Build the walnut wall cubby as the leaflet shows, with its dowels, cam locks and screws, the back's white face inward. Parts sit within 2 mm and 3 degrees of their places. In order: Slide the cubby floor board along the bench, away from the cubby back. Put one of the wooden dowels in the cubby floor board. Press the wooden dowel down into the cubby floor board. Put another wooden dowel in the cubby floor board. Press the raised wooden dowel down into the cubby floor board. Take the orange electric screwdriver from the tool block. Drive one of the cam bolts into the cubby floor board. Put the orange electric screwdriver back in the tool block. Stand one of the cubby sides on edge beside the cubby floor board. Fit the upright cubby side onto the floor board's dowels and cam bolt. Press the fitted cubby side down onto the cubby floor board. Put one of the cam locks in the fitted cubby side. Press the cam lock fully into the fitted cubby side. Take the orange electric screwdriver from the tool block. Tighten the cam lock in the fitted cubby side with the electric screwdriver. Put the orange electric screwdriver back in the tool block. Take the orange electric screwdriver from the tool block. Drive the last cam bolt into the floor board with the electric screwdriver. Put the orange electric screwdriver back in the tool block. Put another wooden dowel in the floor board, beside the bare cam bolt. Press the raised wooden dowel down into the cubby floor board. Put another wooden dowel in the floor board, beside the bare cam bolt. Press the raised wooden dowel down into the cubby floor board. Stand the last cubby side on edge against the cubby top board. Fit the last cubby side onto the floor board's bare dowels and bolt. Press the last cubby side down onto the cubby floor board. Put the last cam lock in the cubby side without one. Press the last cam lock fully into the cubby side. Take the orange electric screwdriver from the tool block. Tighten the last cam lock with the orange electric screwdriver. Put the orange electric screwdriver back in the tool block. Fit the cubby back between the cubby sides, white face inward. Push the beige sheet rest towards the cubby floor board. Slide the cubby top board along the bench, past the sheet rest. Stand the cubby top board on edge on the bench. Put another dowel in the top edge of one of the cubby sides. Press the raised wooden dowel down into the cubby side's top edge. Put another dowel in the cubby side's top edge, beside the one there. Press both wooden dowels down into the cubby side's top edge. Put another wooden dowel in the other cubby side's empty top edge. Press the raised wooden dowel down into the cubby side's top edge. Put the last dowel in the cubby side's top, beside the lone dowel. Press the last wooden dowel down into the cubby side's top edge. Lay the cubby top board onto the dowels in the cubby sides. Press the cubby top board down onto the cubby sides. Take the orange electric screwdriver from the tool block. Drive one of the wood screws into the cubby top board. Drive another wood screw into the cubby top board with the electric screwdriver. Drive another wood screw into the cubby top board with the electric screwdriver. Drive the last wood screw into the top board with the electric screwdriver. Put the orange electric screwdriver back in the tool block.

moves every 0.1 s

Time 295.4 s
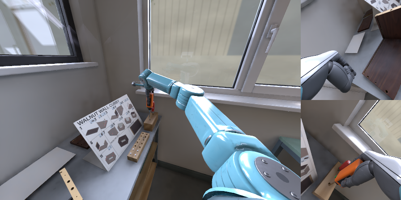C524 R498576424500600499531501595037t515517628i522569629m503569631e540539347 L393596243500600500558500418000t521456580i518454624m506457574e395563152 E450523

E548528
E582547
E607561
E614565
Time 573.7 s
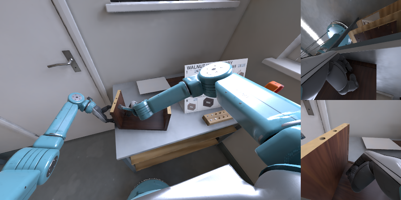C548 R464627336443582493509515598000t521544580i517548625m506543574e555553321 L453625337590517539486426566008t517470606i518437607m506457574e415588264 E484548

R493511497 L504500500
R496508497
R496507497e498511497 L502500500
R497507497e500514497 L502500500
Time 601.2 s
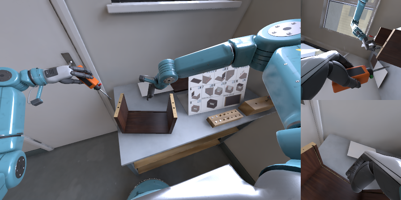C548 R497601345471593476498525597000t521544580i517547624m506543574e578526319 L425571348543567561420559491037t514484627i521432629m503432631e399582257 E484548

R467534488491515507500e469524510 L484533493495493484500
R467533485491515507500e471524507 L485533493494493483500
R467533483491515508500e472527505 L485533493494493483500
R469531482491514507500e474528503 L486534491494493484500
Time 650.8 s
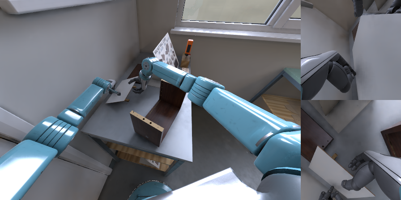C548 R470609379413545523543589489044t515517624i521577625m505576625e549563317 L432624383479596519498519402000t521456580i517453624m506456574e430572279 E484548

R484509505 Li499497501
R486507504
R492504502
Li500499500
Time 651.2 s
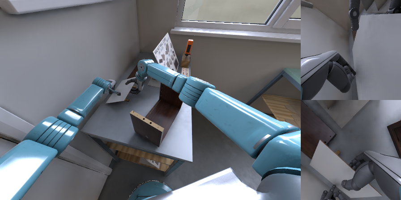C548 R464611380413544523543590489044t515517624i521577625m505576625e540561315 L432624382479596519498519402000t521456580i517451625m506456574e430572279 E484548

hold
hold
Rt500503500i500497500m500497500 Li499497501
Rt500505500i500495500m500495500
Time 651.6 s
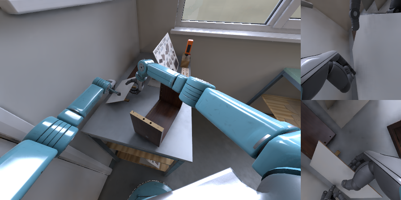C548 R464611380413544523543590489041t515519624i521575625m505575625e540562315 L432624382479596519498519402000t521456580i517450625m506456574e430572279 E484548

Ri500495500
Rt500504500i500495500m499495500 Li500502500
Rt500504500i500495500m499495500
Rt500504500i500495500m500495500 Li501504499
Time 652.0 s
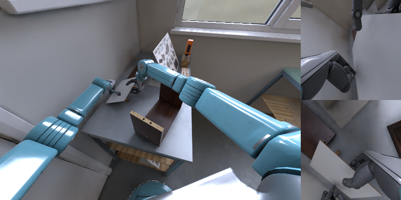C548 R465611380413544523543590489030t515524624i521568625m504568625e540562315 L432624382479596519498519402000t521456580i517450625m506456574e430572279 E484548

Rt500504500i500495500m500495500 Li501504499
Rt500504500i500495500m500495500
Rt500504500i500495500m500495500
Rt500504500i500495500m500495500 Li500503499
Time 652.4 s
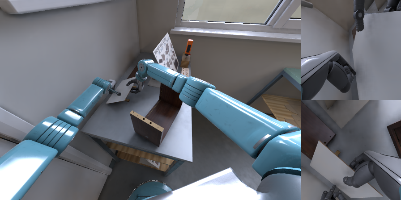C548 R465611380413544523543590489019t515528624i521562625m504562625e540562315 L432624382479596519498519402000t521456580i517452625m506456574e430572279 E484548

Rt500505500i500495500m500495500
Rt500505500i500495500m500495500
Rt500505500i500494500m500495500
Rt500505500i500494500m500495500
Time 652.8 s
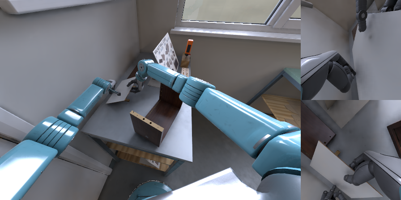C548 R465611380413544523543590489007t516534625i521556626m504556626e540562315 L432624382479596519498519402000t521456580i517452624m506456574e430572279 E484548

Rt499505500i500494500m500495500
Rt499505500i500495500m500495500
Rt500505500
R499500500t501510497i499492497m500497498
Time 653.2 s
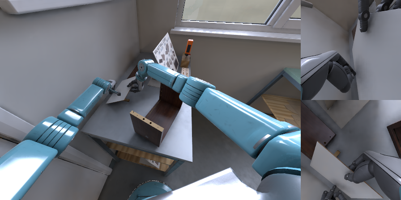C548 R465611380413544523543590489000t515537625i521552626m504552626e540562315 L432624382479596518498519402000t521456580i517453624m506456574e430572279 E484548

Rt504528486i498480490m501491494
Rt507543472i497471482m501485490
Rt508546468i497469479m501485490
Rt502525489i499485492m500494493
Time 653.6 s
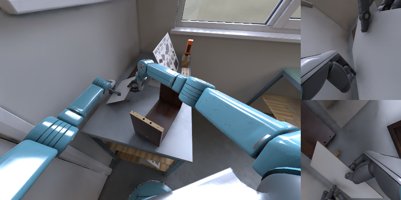C548 R464612380413545523543590489000t516540624i521551625m505551624e540562315 L432624382479596518498519402000t521456580i517453624m506456574e430572279 E484548

Ri500499498m500488490 Li500501500
Rt502523489i499495497 Li499500500
Ri498492495 Li500499500
Ri498486492
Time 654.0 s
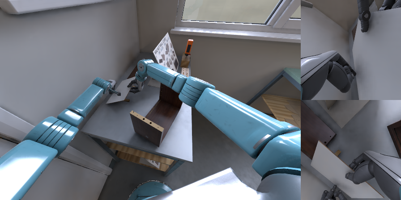C548 R464611380413544523543590489000t515540623i522553625m502552623e540561315 L432624382479596518498518402000t521456580i518454624m506456574e430572279 E484548

Ri498481490
Rt502522490i498477487
Ri498478487
Rt503523489m503489492
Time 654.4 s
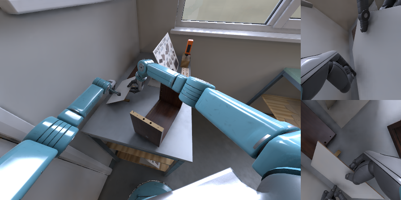C548 R464612380413544523543590489000t514539624i521550623m502551622e540562315 L432624382479596518498518402000t521456580i518455624m506456574e430572279 E484548

hold
hold
hold
L500492500
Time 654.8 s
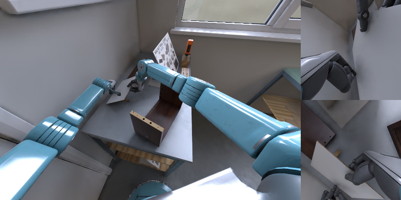C548 R464612380413544523543590489000t515538623i522549623m506550621e540562315 L432624382479596518498518402000t521456580i518455624m506456574e430572279 E484548

L500484500i500498501
L500476500
R500499500 L500472500
R500495500 L500472500i499498501
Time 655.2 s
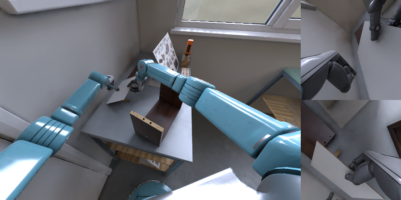C548 R464611380413544523543590489000t515538623i522549623m506550621e540561315 L432614382479596519498519402000t521456580i518453624m506456574e427571278 E484548

R501489500 L500478500
R506483499 L500488500
R512479497500499500500 L500496500i500499500
R517475495501496500500
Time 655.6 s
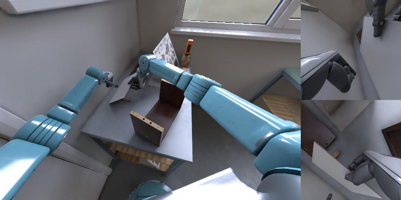C548 R467605379413545523543589489000t515537624i522549622m506550621e545560317 L432609382479596518498518402000t521456580i517454624m506456574e426569279 E484548

R519471494503492499500
R520469492505487498500 Li500498501
R521468491505483498500e527487505 Li500498501
R522469491506481498500e525486504
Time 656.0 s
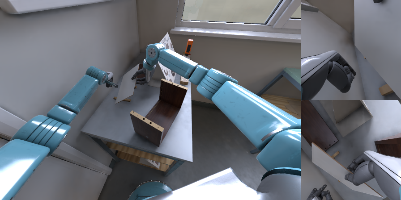C548 R476591375412546508546588505000t514537624i522548622m506550620e557557319 L432609382479596518498518402000t521456580i518453624m506456574e426569279 E484548

R521468491506481498500e523486503
R520468491506482498500e520486502
R521468491506482498500
R521468491506482498500
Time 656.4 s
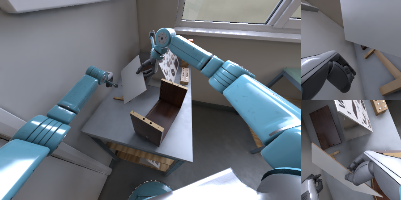C548 R485577371414549489545585525000t514537624i522548622m506550620e566550320 L432609382479596518498518402000t521456580i518453624m506456574e426569279 E484548

R520469490506482497500
R518469489506482497500
R517471488506482498500
R515472486506482498500
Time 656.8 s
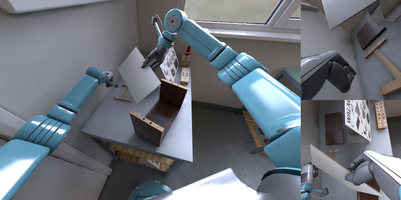C548 R494565365421554473540581544000t514536624i521547621m506549620e571545320 L432609382479596518498519402000t521456580i518453624m506456574e426569279 E484548

R513473485506481498500
R512474485506482497500
R512474484506482498500
R512474484506482498500
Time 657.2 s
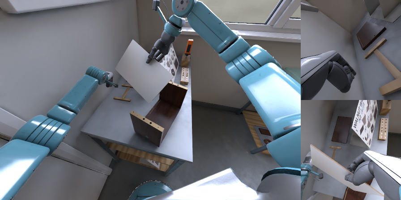C548 R499554358432560458528574561000t514536624i521547621m506549620e574539320 L432609382479596518498519402000t521456580i518453624m506456574e426569279 E484548

R512474484506482498500
R511476485506482497500
R509478486506482497500e503483498
R503483489506482498500e501482498
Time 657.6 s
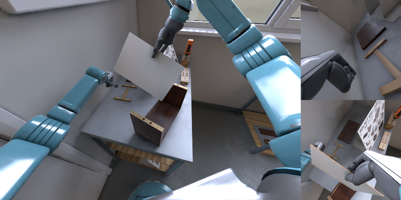C548 R504545351447567448513567573000t514536624i521547621m506549620e576534319 L432609382479596518498519402000t521456580i518453624m506456574e426570279 E484548

R498490493506482498500e497484499
R493496496506482497500 L500500500
R491498498506482497500
R491498498506482498500
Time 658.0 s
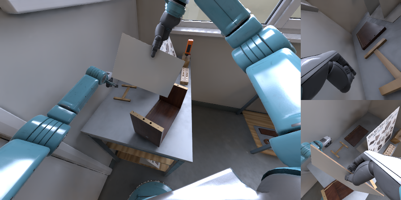C548 R502543350464574442495560580000t514536624i521547621m506549620e573529319 L432609382479596518498518402000t521456580i518453624m506456574e426569279 E484548

R491498497506482498500
R491498497506482498500
R490498497506483498500
R491498497506483498500
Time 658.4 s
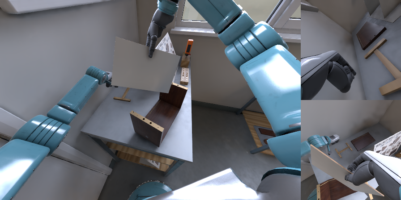C548 R499543348482580442476553581000t514536624i521547621m506549620e567527320 L432609382479596518498518402000t521456580i518453624m506456574e426569279 E484548

R491498497507482497500
R491499497507482497500
R491499496506482498500
R491498496506482498500
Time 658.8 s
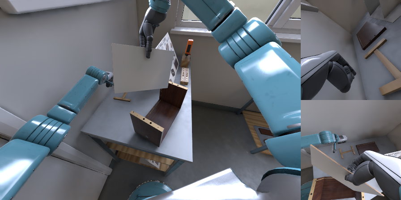C548 R496543347500585448456547577000t514536624i521547621m506549620e561525320 L432609382479596518498518402000t521456580i518453624m506456574e426569279 E484548

R491498496506482497500
R491498496506483497500
R491499496506483498500
R491499496507482498500
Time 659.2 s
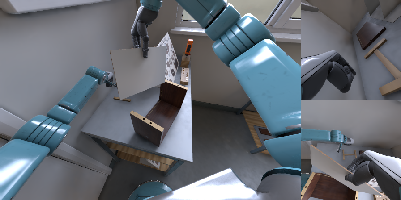C548 R492542346515589458439542567000t514536624i521547621m506549620e556523320 L432609382479596518498518402000t521456580i518453624m506456574e426569279 E484548

R492499496507482498500e492493499
R492498496506482497500
R492499496506483497500
R493501496505486498500
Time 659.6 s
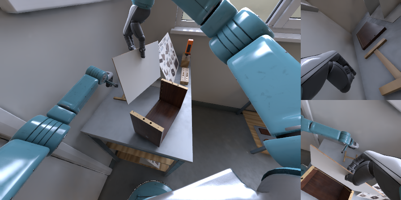C548 R490542344528592472425539554000t514536624i521547621m506549620e553521319 L432609382479596518498518402000t521456580i518453624m506456574e426569279 E484548

R495505497503490499500
R498510499502495500500
R499514500
R500510500500500500500
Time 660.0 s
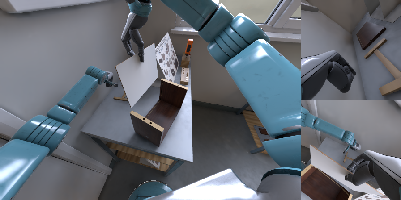C548 R489546344530592477422538550000t514536624i521547621m506549620e553523319 L432609382479596518498518402000t521456580i518453624m506456574e426569279 E484548

hold
hold
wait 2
R500501500499501498500
R499501500498503495500
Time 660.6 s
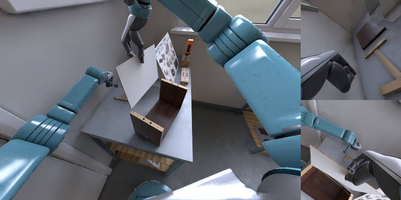C548 R489547344531592475423540550000t514536624i521547621m506549620e552524319 L432609382479596518498518402000t521456580i518453624m506456574e425569279 E484548

R498502500498504493500
R499502500498504493500e490489496
R499503500499504494500
R500504501499504495500
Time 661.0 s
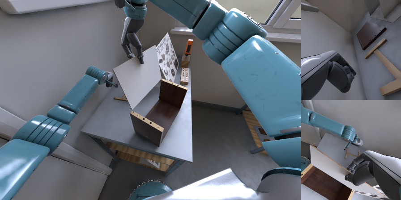C548 R488548344538588471430548553000t514536624i521547621m506549620e548521318 L432609382479596519498519402000t521456580i518453624m506456574e426569279 E484548

R499507501499503495500e493498498
R499507501499502496500e495495498
R500504500
hold
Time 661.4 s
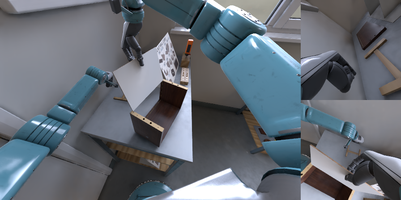C548 R488550344541586469434552554000t514536624i521547621m506549620e546520318 L432609382479596518498519402000t521456580i518453624m506456574e426569279 E484548

hold
R499500500
hold
hold
hold
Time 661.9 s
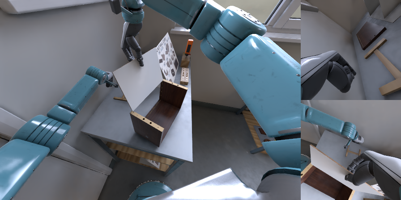C548 R488550344541586469434552554000t514536624i521547621m506549620e546520318 L432609382479596518498519402000t521456580i518453624m506456574e426569279 E484548

R500501500
Re502496499
R500501500
R500501500
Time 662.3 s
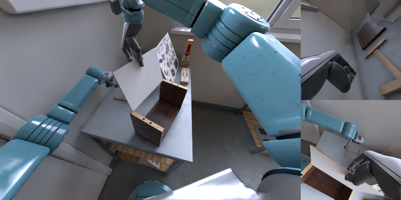C548 R488551344541586469434551554000t514536624i521547621m506549620e546519317 L432609382479596518498518402000t521456580i518453624m506456574e426569279 E484548

R500502500
R500502501
R501501501
R501501501
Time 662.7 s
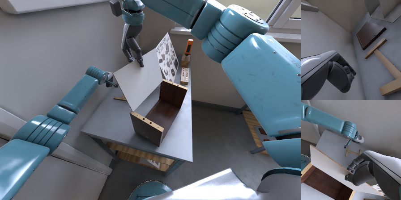C548 R488551344541586469434552554000t514536624i521547621m506549620e547519317 L432609382479596518498519402000t521456580i518453624m506456574e426569279 E484548

R501500501
R501500502500500499500
R500500501501500499500
Re500496499
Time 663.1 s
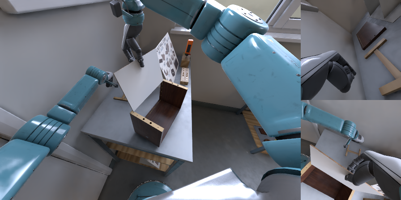C548 R489552345542586470434552555000t513536624i521547621m506549620e546519317 L432609382479596518498518402000t521456580i518453624m506456574e426569279 E484548

R500501499
R500501498501500499500
hold
R499501499
